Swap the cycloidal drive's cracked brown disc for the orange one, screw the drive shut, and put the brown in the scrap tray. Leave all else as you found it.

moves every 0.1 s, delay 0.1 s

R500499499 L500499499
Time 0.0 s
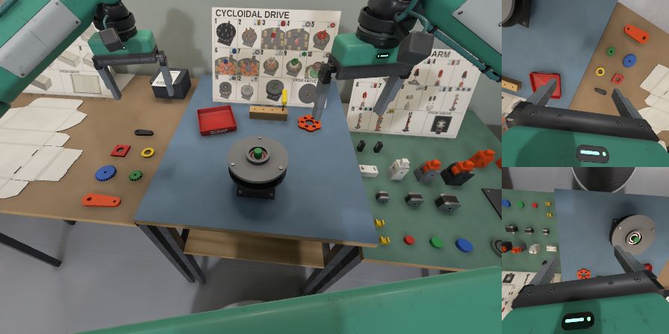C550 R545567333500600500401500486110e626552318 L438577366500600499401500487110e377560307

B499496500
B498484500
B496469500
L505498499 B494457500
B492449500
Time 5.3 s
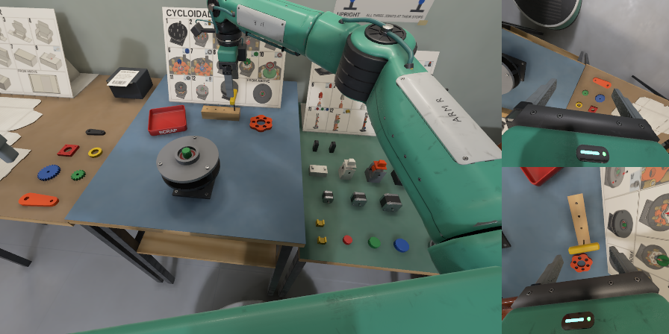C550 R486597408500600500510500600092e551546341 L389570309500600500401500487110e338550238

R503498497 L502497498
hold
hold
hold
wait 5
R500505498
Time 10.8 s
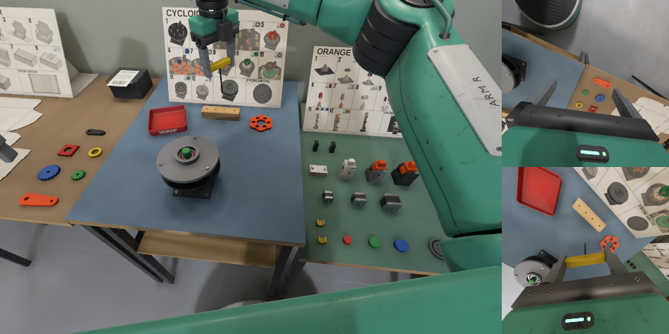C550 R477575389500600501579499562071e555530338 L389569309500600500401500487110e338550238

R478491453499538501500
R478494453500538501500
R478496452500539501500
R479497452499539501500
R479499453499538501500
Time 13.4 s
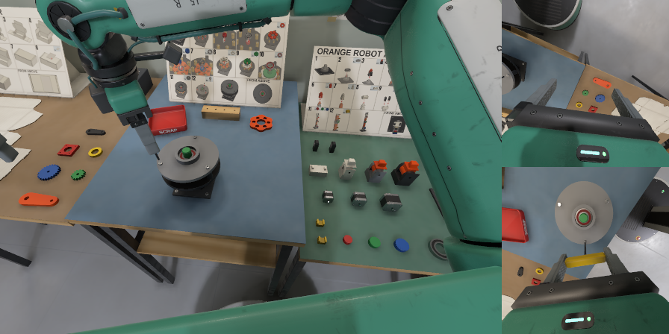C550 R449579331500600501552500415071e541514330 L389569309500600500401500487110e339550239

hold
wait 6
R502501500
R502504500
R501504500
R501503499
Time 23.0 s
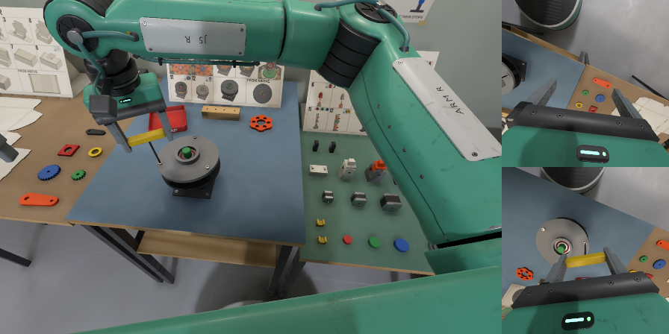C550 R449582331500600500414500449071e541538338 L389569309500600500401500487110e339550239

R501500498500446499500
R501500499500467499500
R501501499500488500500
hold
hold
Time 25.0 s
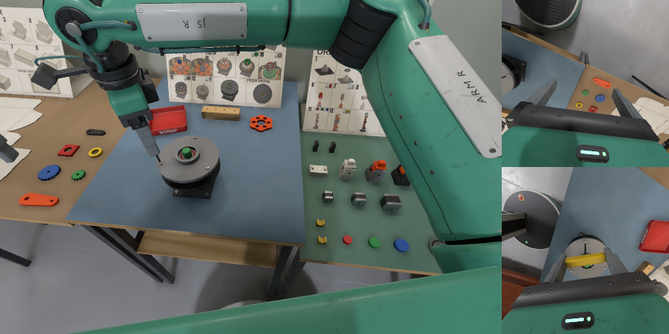C550 R449580331500600499472501596071e542525335 L389569309500600500401500487110e339550239

R501499500500558501500
R502499500500558501500
R502498499500558501500
R502498499500558500500e497482491
R501499499500558500500
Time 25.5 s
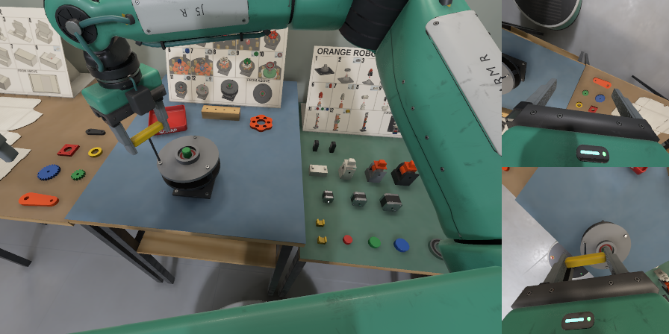C550 R449580331499600499566501575071e542519332 L389569309500600500401500487110e339550239

R501499499501559501500
R502499498501559501500
R502498498500558501500
R501498499500558501500
R501499499500558501500e493480486
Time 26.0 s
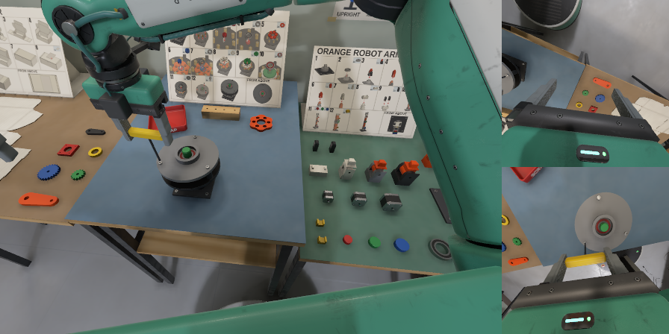C550 R450580331500600500596500473071e541508327 L389569309500600500401500487110e339550239

R501500499500554501500
R501503499500534501500
R501505499
R501504499500496500500
R501502499500486500500
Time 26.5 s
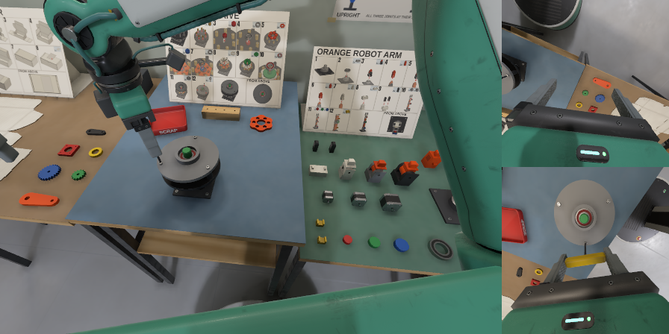C550 R449582331500600500552500415071e539501322 L389569309500600500401500487110e339550239

R502502500500467499500
R502502500500450499500
R502502500500443499500
R501502500500441499500
R501503500499441499500
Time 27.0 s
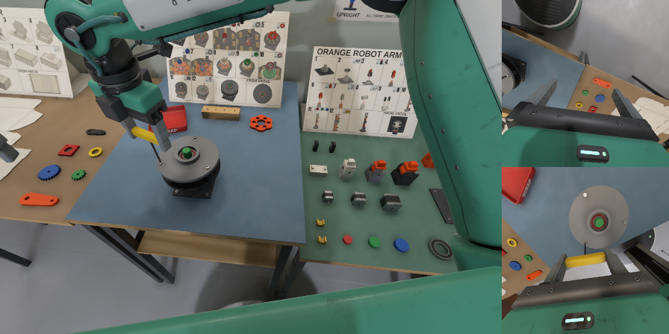C550 R449582331500600500594500467071e541508327 L389569309500600500401500487110e339550239

R501503500499440499500
R501503499500441499500
R502503499500441499500
R502503499500440499500e500518508
R502503499499440499500
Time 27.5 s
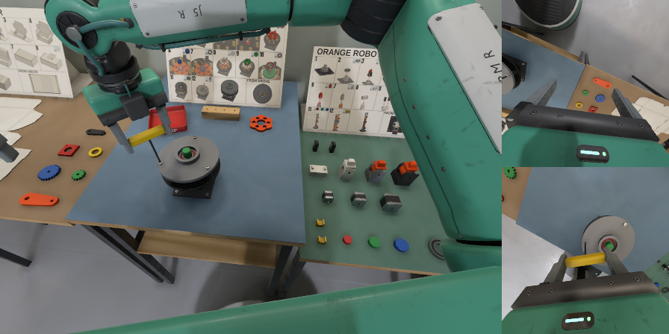C550 R449582332500600500572500570071e542519333 L389569309500600500401500487110e339550239

R502503499499441498500
R501503499500441498500
R501503499500441499500
R502503499500441499500
R502503499500441499500
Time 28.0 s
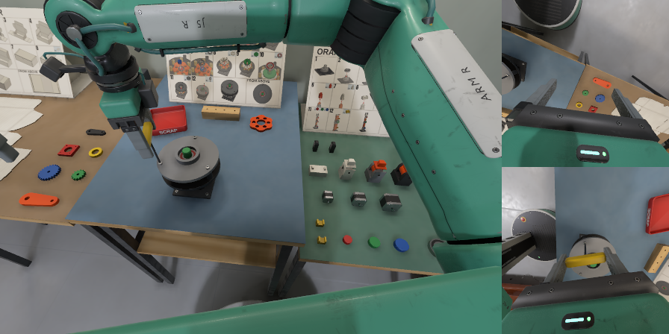C550 R449582332500600500469500595071e542527336 L389569309500600500401500487110e339550239

R502503499500441498500
R502503499500441498500
R502503499499441498500
R502503499500441498500e497511502
R502503499500441499500
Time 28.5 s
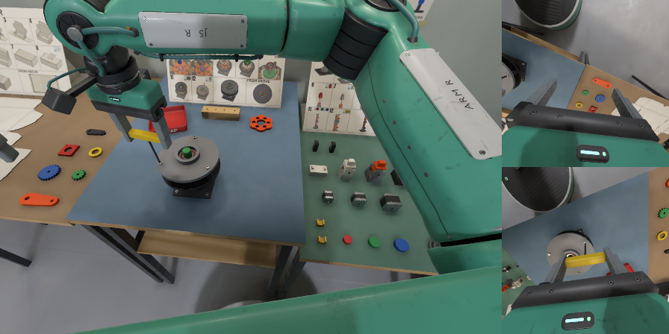C550 R449582331500600500401500514071e541534338 L389569309500600500401500487110e339550239

R501502499500441499500
R501502499500440499500
R502502499500440499500
R502502499500445499500
R502502499499466499500
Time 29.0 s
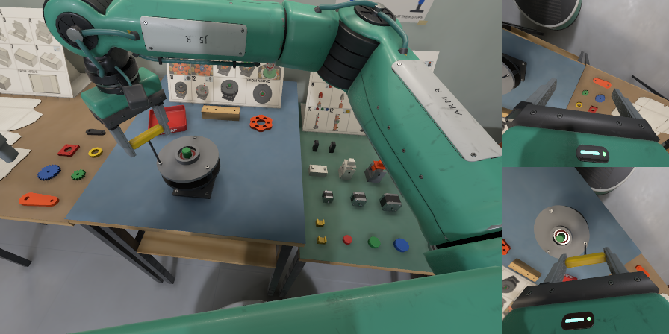C550 R449582331500600501444501417071e540539339 L389569309500600500401500487110e339550239

R501502499499488500500
hold
R501502499500499500500
R501501499500500500500
R501497499500503500500
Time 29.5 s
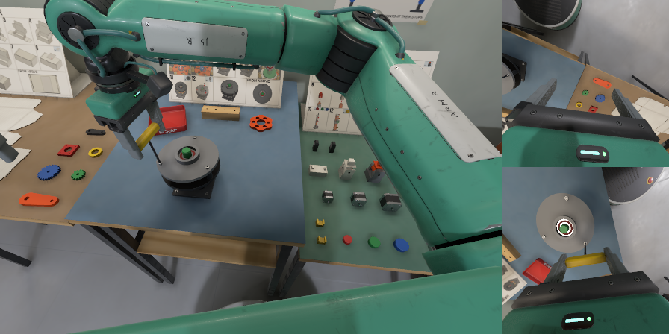C550 R449582331500600501471500404071e540540339 L389569309500600500401500487110e338550239

R501493499500508500500
R501493499500513500500
R502496499500520500500
R502498499500534501500
R501498499500547501500e501491498
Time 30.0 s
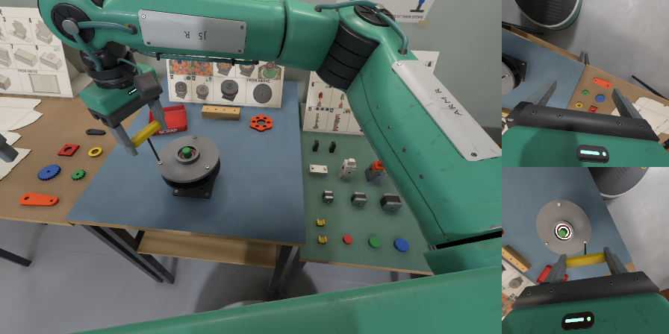C550 R449580331501600500446500416071e540538338 L389569309500600500401500487110e339550239

R501497499500554501500
R501497499500556501500
R502498499500557501500
R501498500500557501500
R501497500500557501500
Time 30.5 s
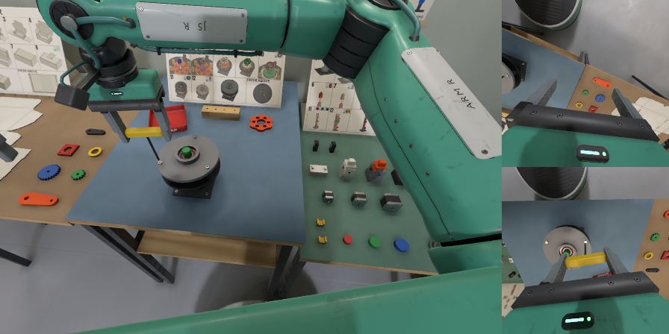C550 R449579331500600500400500505071e541533337 L389569309500600500401500487110e339550239

R501497499500558501500e500486496
R502497499500558501500
R502497499500558501500
R501498499500558501500
R501497500500558501500
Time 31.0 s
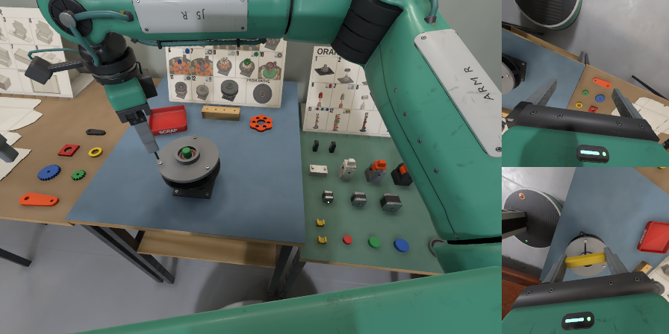C550 R449578331500600499459501591071e542526335 L389569309500600500401500487110e339550239

R501497499500557501500e499483493
R501497499500557501500
R502497499500557501500
R502498500500557501500
R501497500500558500500
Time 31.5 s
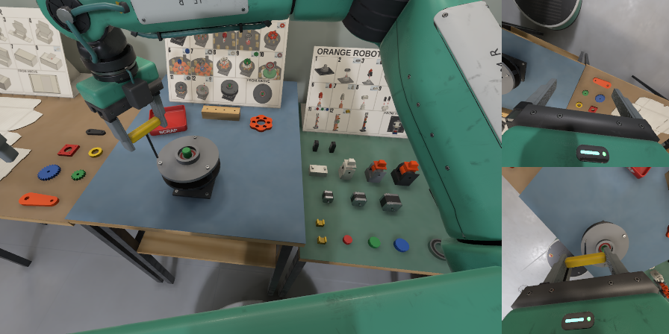C550 R449577331499600500563501578071e542517332 L389569309500600500401500487110e339550239

R501497499500557500500
R501497499501557501500e496479487
R502497499501558501500
R502497499500557501500
R501497499500556501500
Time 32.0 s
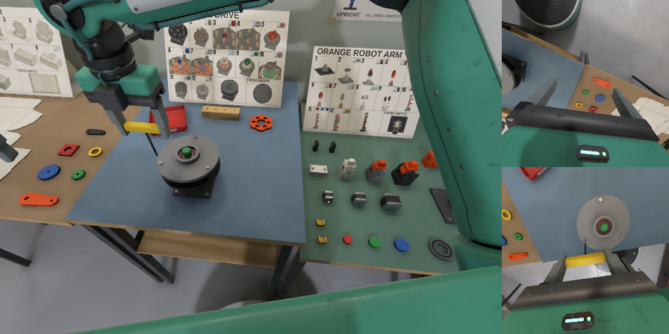C550 R449576331500600500598500479071e541506325 L389569309500600500401500487110e339550239

R501497499500550501500
R501498499500541501500
R502498499500528501500
R502498499500517501500
R502499499500508500500
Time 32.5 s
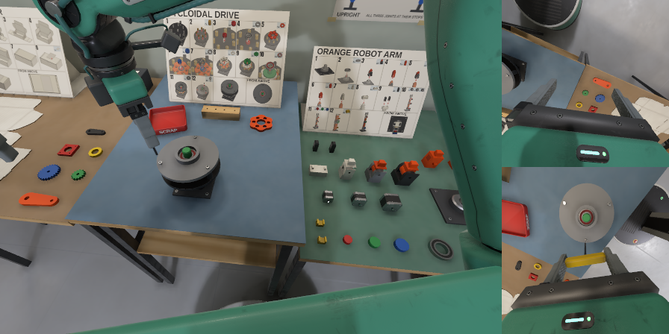C550 R449576331500600500556500417071e539498319 L389569309500600500401500487110e339550239

hold
R501499499500500500500
hold
R501500499
R501503499
R501505499
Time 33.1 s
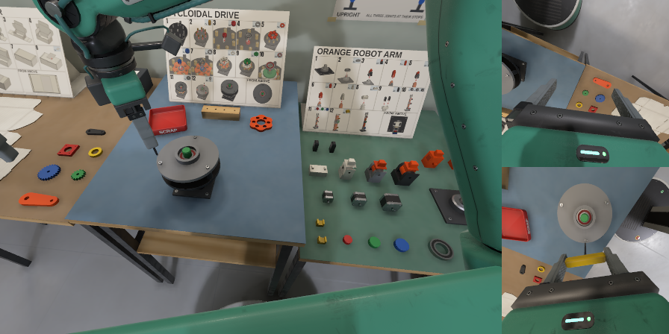C550 R449576331500600500552500415071e539498318 L389569309500600500401500487110e339550239

R501505499
R501503499
R501501499
hold
hold
hold
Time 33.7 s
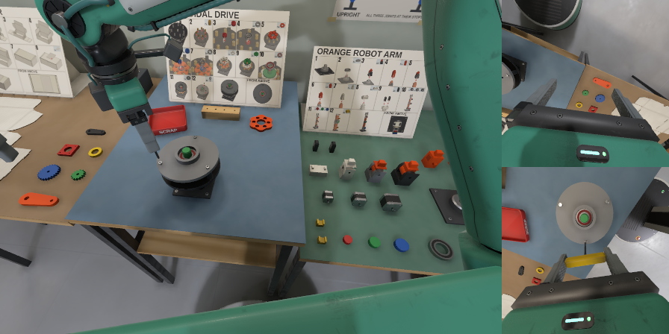C550 R449579331500600500552500415071e538498319 L389569309500600500401500487110e339550239

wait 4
R502502499500501500500
R502505499
R501505499
R501504499
R501504499
R501505499500499500500
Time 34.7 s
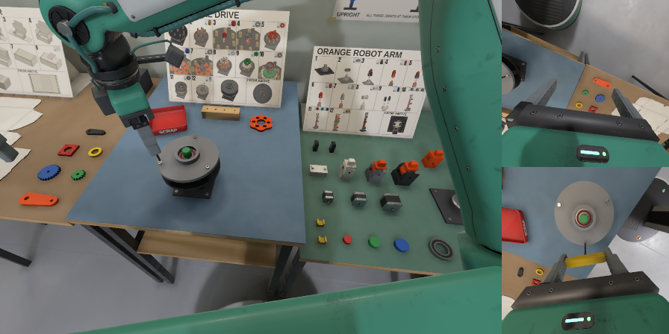C550 R449581331500600500552500414071e538499319 L389569309500600500401500487110e339550239

R501503499500494500500
R501502499500486500500
R501502499499468500500
R501502500499451499500
R502502500499444499500
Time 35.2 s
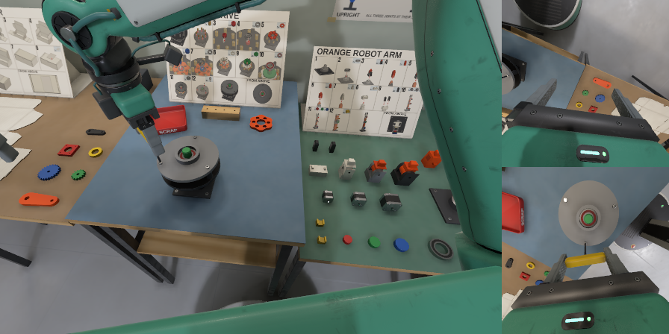C550 R449582331500600500572500431071e539502322 L389569309500600500401500487110e339550239

R502503499500442500500e504520514
R501503499500441499500
R501503499500441499500
R501503499499441499500
R501503499499441499500
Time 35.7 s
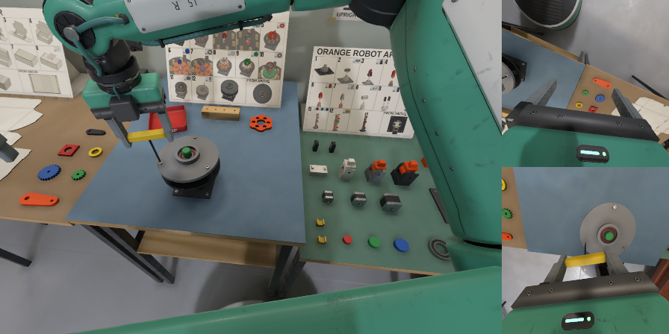C550 R449582331500600501595500532071e541512329 L389569309500600500401500487110e339550239

R501503499499441499500
R502503499499441499500
R502503498500441499500
R502503498500441498500e497516506
R501503498499441498500
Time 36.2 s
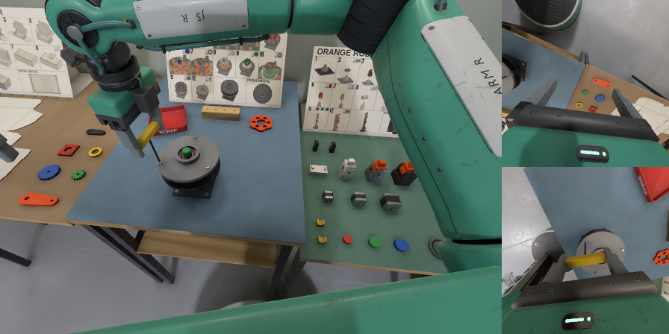C550 R449581331499600501513500599071e542523334 L389569309500600500401500487110e339550239

R501503499499442498500
R502503498499441499500
R502503498500441499500
R502503498500441498500
R502503499499441498500
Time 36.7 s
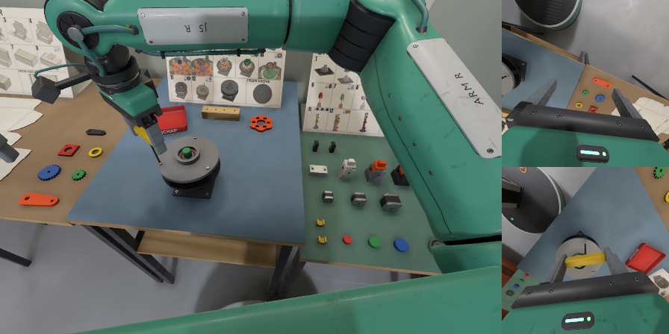C550 R449582331499600501417499555071e542530337 L389569309500600500401500487110e339550239

R501502499499442499500e497510502
R502502498500441499500
R502502498500441499500
R501500498499442499500
R501500498499442499500
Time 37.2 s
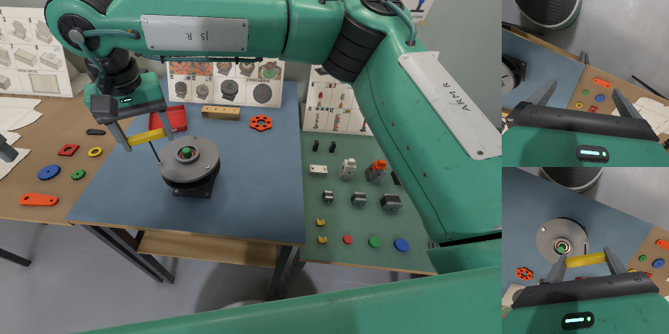C550 R449582331500600501414500449071e541536338 L389569309500600500401500487110e339550239

R502500498500445499500
R502500498500466499500
hold
R501500499499498500500
hold
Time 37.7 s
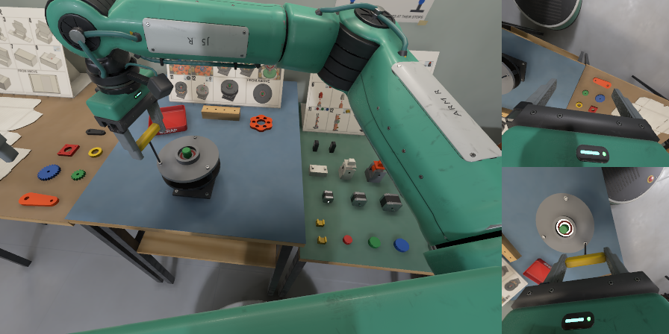C550 R449582331500600501471501404071e541539339 L389569309500600500401500487110e339550239

hold
R501497499500504500500
R501493500500511500500
R501493500500530500500
R501497499500549501500
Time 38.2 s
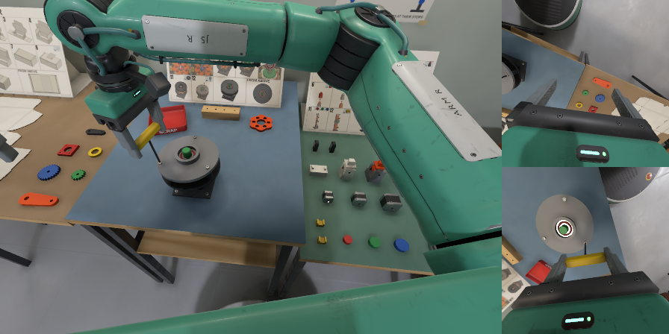C550 R449581331500600500464500407071e541539338 L389569309500600500401500487110e339550239

R501499498500557501500
R501499499500558501500e500488497
R501499500500558501500
R501498500500559501500
R501499499500559501500
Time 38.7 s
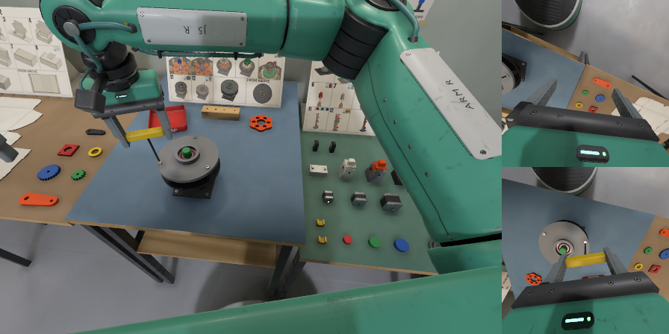C550 R449580331500600500401500483071e541533337 L389569309500600500401500487110e339550239

R502499499500558501500
R502499500500558501500
R501499500500558501500e500485495
R501499500500558501500
R501498499500559501500
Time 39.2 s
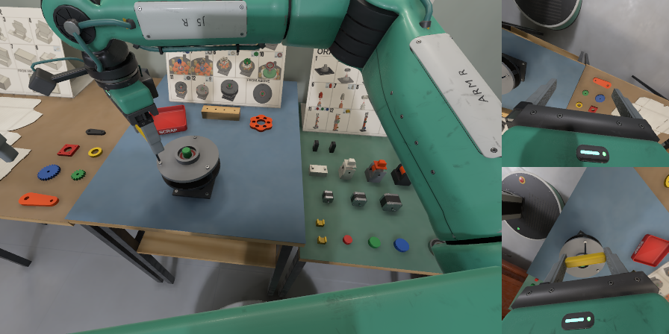C550 R449581331500600500442501581071e541526335 L389569309500600500401500487110e339550239

R502498499500559501500
R502499500501558501500
R502499499501558501500
R501498499500558501500e497483492
R501499499500559501500
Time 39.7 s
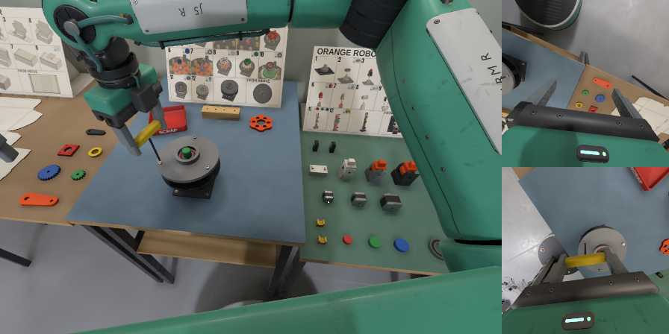C550 R449580331500600500548500588071e542518332 L389569309500600500401500487110e339550239

R502499499500559501500
R502499498500558501500
R501498498500558501500
R501498498500558501500e494479485
R501498499500558501500
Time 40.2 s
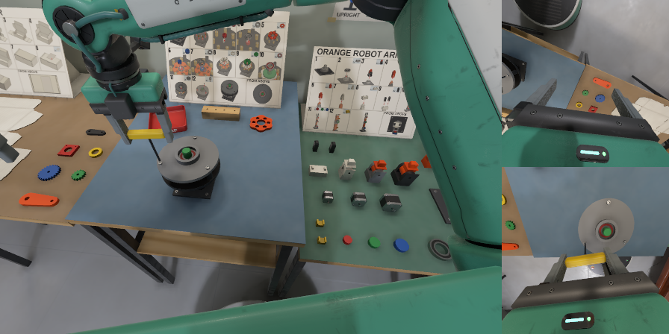C550 R449581331500600500600500495071e541509327 L389569309500600500401500487110e339550239

R501499499500559501500
R501500498500554501500
R501503499500533501500
R502505499
R502504499500496500500
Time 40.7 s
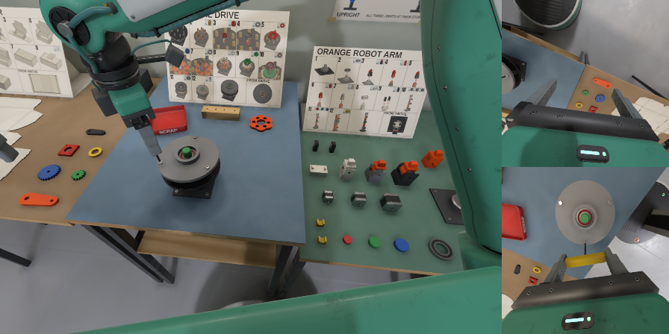C550 R449581331500600500553500415071e538499319 L389569309500600500401500487110e339550239

R502501500500486499500
R502500500500468499500
R502500500501451499500
R502499500501443499500
R502500501500442499500
